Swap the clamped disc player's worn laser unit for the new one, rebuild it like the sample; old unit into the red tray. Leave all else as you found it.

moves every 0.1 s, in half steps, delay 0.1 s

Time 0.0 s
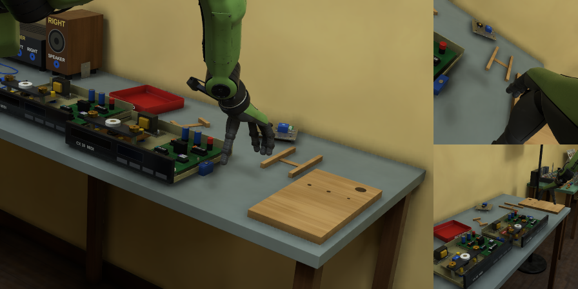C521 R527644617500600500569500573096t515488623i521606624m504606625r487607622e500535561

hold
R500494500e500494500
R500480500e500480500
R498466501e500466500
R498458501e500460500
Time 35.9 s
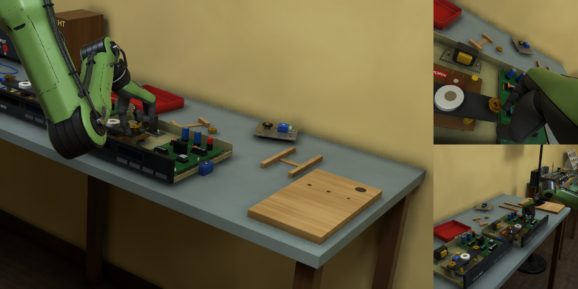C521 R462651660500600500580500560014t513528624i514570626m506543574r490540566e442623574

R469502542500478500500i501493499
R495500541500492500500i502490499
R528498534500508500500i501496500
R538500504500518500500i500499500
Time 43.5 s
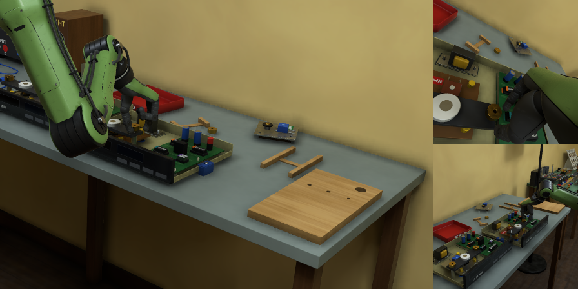C521 R465650662500600500582500557014t514527624i516567625m506543574r490540566e443623577

R491498511
hold
hold
hold
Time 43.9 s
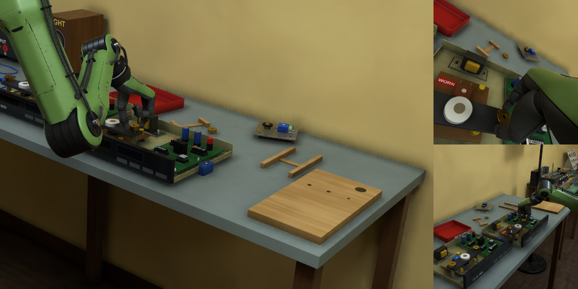C521 R463650665500600500580500560014t515527624i516567625m506543574r490540566e442624578

hold
hold
R499502498
hold
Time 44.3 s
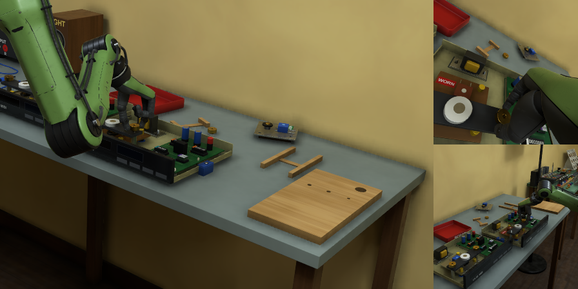C521 R463650665500600500580500560013t515527624i516567625m506543574r490540566e442624578

hold
hold
Rt500504500i500496500
hold
Rt500504500i500496500
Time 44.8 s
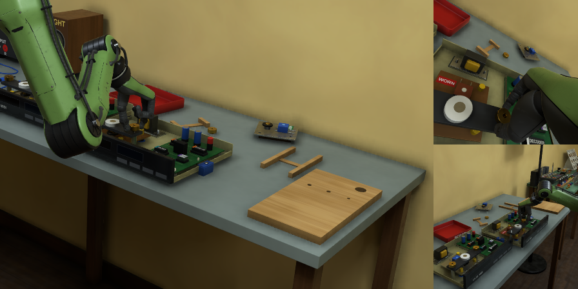C521 R463650664500600500580500560011t515528625i515566626m506543574r490540566e442624578

Rt500504499i500497499
Rt501510497i501490497m500500497r500500498
Rt501516495i502484495r500500497
R500496500t501516495m500500497r500500497
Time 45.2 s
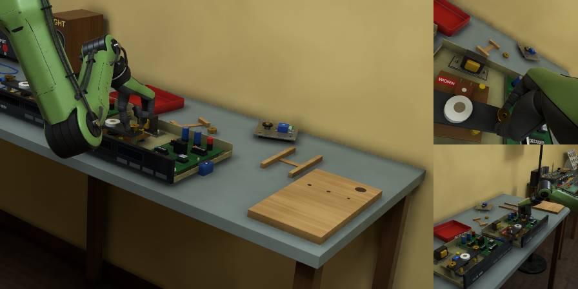C521 R463650664500600500580500560009t515530624i515565625m506544572r490540564e442624578

R500492500t501516495i503483495m500500497r500500497
R498488501499500498500m500500497r500500497
R498484501m500500497r500500497
R508482504499504498500m500500497r500501497
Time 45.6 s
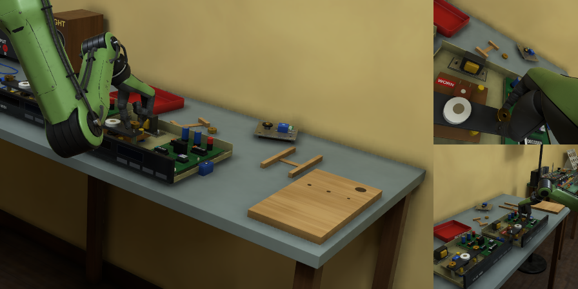C521 R463648665501600500580500560009t515530624i516564625m507544568r490540560e443624579

R523480511500510497500
R545484521499518498500m500500497r500501497
R568490532500528500500
R583496539500532500500m500500497r500501498
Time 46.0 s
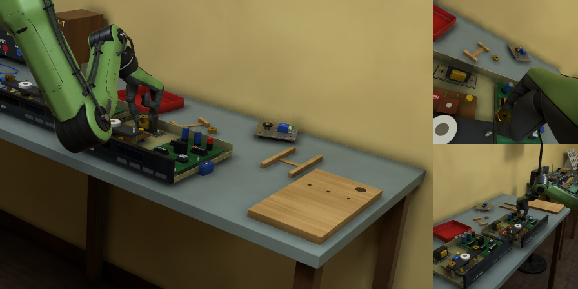C521 R470645668501600499586499552009t515530624i516564625m507544565r490541557e446623584

R589498541500530500500
R589498541500526500500
R590498538502522499500m500501499r500501500
R590498538502520499500
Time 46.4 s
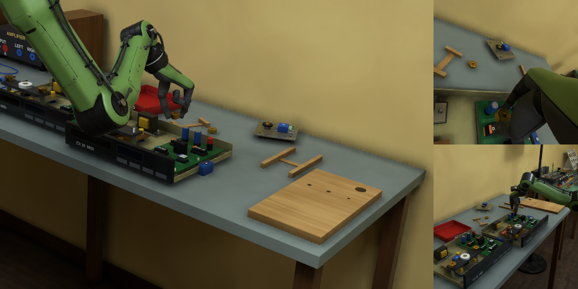C521 R492645678500600499595500530009t515530624i516564625m507544563r490542556e454618601

R590498538500516500500
R591498540500510500500
R591500540502506499500
R586514536502500499500
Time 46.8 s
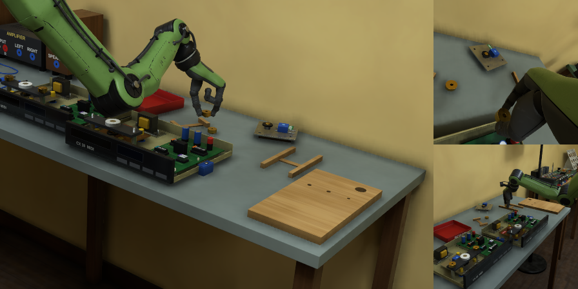C521 R509645686499600499598501522009t515530624i516564625m507545562r490543556e458613611

R575534532502494499500
R553554521502490499500
R526566508502488499500
R506564501502488499500
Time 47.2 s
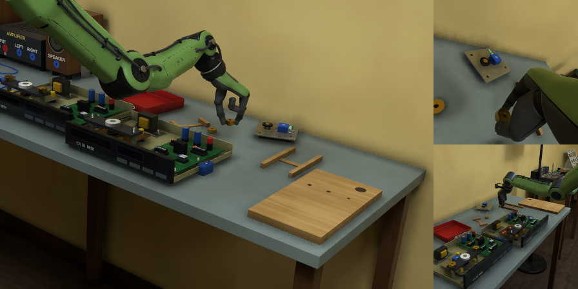C521 R523654693499600499597501526009t515530624i516564625m507545562r490543556e461607622

R499552498502490499500
R499540498502492499500
R499528498
R499520498500496500500
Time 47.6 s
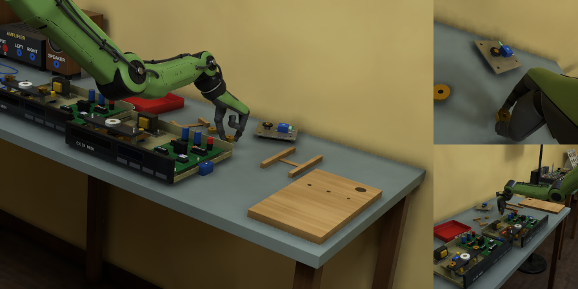C521 R523665693500600500595500532009t515530624i516564625m507545562r490543556e459608623

R500516500
R500510500500498500500
hold
hold
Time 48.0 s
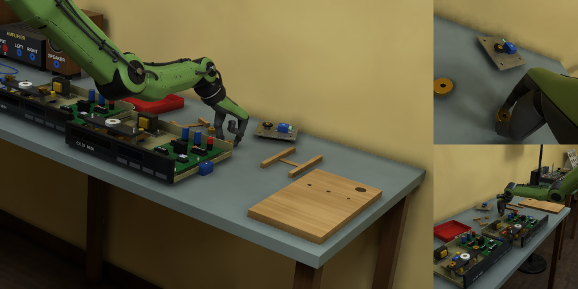C521 R523667693500600500594500534009t515530624i516564625m507545562r490543556e459608623

Rt501512497i501487496
Rt500504499i500496499
Rt500499500i500501500
Rt500498500i501502500
Rt500498500i500504500
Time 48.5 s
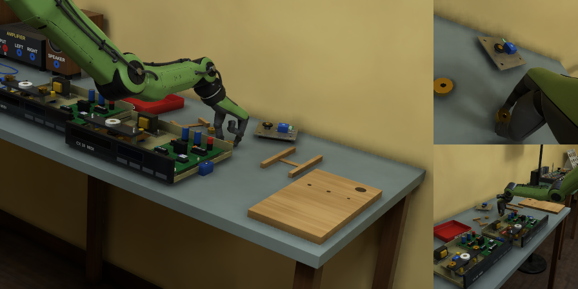C521 R523667693500600500594500534011t515529624i515565625m507545562r490543556e459608623

Rt500497500i500505500
Rt500495500i500506500m500499505r500498504
Rt500495500i500505500m500499506r500497506
Rt500497500i499504500m500501507r500498507
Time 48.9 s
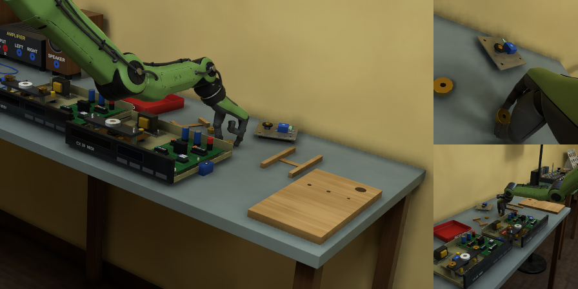C521 R523667693500600500594500533018t515524624i516570625m507544565r490542558e459608623

Rm500500506r500499506
Rm500500505
R500490500t500502500m500499504
R500480500499500498500t501509499i501493499m500500501r500501500
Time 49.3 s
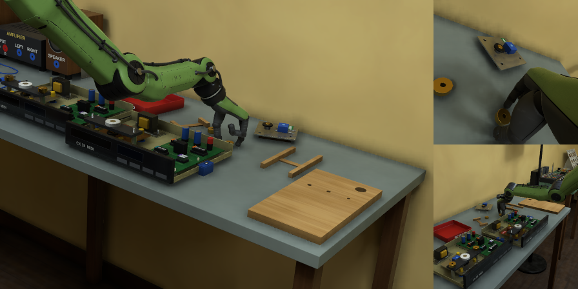C521 R523667693500600500594500533021t515522624i515573625m507544573r490540565e459608623

R500468500t501515497i502486498m500500497r500500497
R498460501498500497500t501516496i502484496m500500497r500500497
R498458501t499492501i499505501m499500502r500500502
R498460501498500497500m499500502r500500503
